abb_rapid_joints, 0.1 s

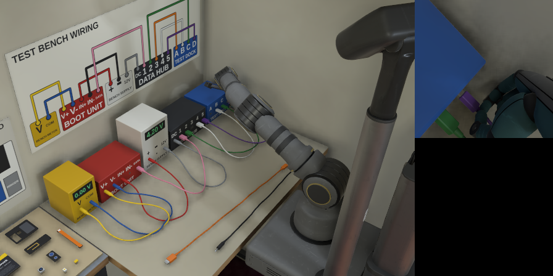R joints -4 61 -53 65 13 46 61, 557 -325 35, 5 -5 -100, 4 -100 5, 0, tips 15 34 90, 16 45 91, 5 38 53. Torso joints 501. Base. Camera -226 906 995, 47 -64 -61, -80 -61 2
MoveAbsJ [-3.8,61.2,-53.0,65.4,13.0,46.2,60.7], vmax, fine, tool0;
g_MoveTo 0.0;
Set_thumb [15.2,34.1,89.7];
Set_index [15.8,45.2,91.1];
Set_middle [5.4,37.9,52.5];
Set_torso [501.1];
Set_base [0.0,0.0,0.0];

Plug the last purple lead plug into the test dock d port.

MoveAbsJ [-3.0,62.1,-52.8,63.3,13.1,47.1,61.1], vmax, fine, tool0;
Set_thumb [18.8,55.1,73.8];
Set_index [20.9,25.8,74.6];
Set_middle [5.4,37.9,52.4];
Set_base [0.2,0.1,0.0];
